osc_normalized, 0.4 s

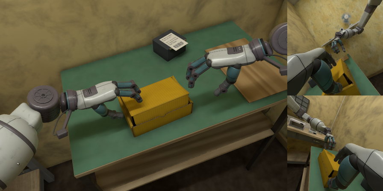R 630 -86 170, 1 40 -92, 39 84 37, 69, tips 22 13 153, 29 102 155, 6 102 155. L 647 170 135, 9 -57 -82, -18 80 -57, 68, tips 21 -14 153, 30 -102 154, 6 -102 154. Base. Camera 197 147 710, 64 -5 -77, -20 -97 -10

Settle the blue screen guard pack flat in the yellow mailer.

[0.210, 0.124, -0.038, 0.214, -0.130, 0.535, -0.15, 0.000, 0.000, 0.000, 0.000, 0.000, 0.000, 0.000, 0.000, 0.000, 0.007, -0.039, -0.070, -0.008, 0.007, -0.002, -0.14, 0.000, 0.000, 0.000, 0.000, 0.000, 0.000, 0.000, 0.000, 0.000, 0.000, 0.000, 0.000]
